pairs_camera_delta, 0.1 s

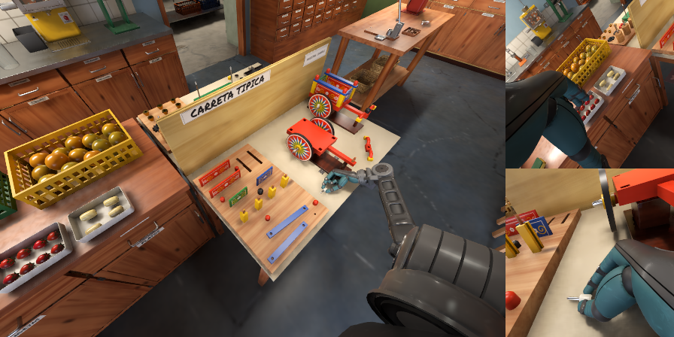R 328 88 845, -65 70 28, -53 -69 49, 3, tips 15 32 124, 16 56 125, 6 44 68, -10 40 60. L -463 309 101, 0 58 82, 33 77 -55, 96, tips 15 12 123, 21 -106 124, 4 -106 125, -13 -107 122. Base. Head -48 55. Camera 1603, 0 -58 -81

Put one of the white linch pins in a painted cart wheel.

R: position x=+0 y=-1 z=-1 grip=-3 thumb thumb_x=+1 thumb_y=+7 thumb_z=-2 index index_x=+1 index_y=-6 index_z=-2 middle middle_x=+0 middle_y=+0 middle_z=-2 ring ring_x=+0 ring_y=+1 ring_z=-1 | base forward=+0 left=+0 turn_left=+0.0
